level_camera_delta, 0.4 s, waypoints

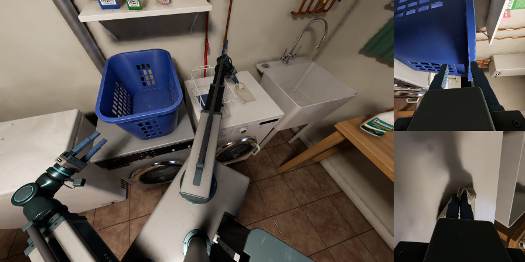R 310 637 887, 60 79 16, 79 -61 4, 3. L -392 458 273, 46 3 89, 1 -100 3, 40. Camera 691, 0 83 56, 100 0 0

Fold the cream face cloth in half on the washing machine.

R487528521483484521503 L500500500
